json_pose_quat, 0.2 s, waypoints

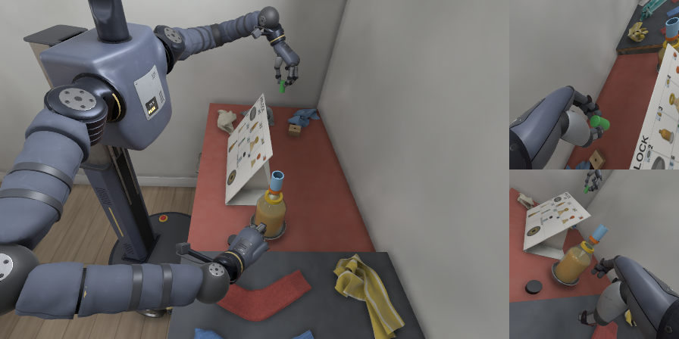R 474 -264 932, 16 39 -91, 35 84 42, 73, tips 15 3 124, 24 90 126, 6 91 125, -10 40 66, -21 40 59. L 478 333 1133, 0 0 -100, -90 43 -1, 14, tips 14 -30 124, 24 -59 125, 6 -60 125, -10 -43 56, -22 -42 51. Base. Camera 497 -637 1572, -7 72 -69, 98 17 8
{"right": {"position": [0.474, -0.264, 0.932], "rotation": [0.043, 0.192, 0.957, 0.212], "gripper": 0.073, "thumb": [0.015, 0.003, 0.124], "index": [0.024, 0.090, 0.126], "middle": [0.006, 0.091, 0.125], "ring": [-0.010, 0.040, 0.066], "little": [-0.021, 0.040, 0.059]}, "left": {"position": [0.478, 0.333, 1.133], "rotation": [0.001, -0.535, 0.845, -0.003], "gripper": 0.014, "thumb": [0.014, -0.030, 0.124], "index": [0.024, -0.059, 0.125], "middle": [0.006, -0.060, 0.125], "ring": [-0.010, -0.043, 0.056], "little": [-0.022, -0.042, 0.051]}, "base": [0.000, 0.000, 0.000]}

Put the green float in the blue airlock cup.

{"right": {"position": [0.475, -0.264, 0.932], "middle": [0.006, 0.092, 0.125], "little": [-0.022, 0.040, 0.059]}, "left": {"position": [0.484, 0.289, 1.133], "rotation": [0.001, -0.538, 0.843, -0.002], "gripper": 0.000, "thumb": [0.016, -0.044, 0.121], "index": [0.022, -0.052, 0.123], "middle": [0.006, -0.054, 0.123], "ring": [-0.011, -0.043, 0.056], "little": [-0.021, -0.042, 0.051]}}
